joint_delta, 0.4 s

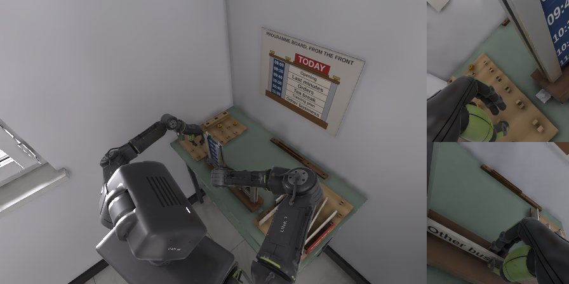R joints 95 -2 -114 100 58 -87 132, 437 56 60, 3 3 -100, 93 -38 1, 2, tips 15 38 125, 25 54 126, 7 55 125, -10 43 56, -22 42 51. L joints 44 61 -41 83 81 -59 -20, 542 380 67, 0 0 -100, -86 50 0, 16, tips 15 -31 124, 23 -62 126, 6 -62 126, -10 -40 66, -21 -39 59. Torso joints 349. Base. Camera -9 -232 939, 50 46 -73, 57 -81 -12

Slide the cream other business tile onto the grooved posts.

R500500500500500500500514t500492499i501510499m500509499r500499502l500500500 L500500500500500500500501t500500500i500500500m500499500r500500500l500500499 B500500500
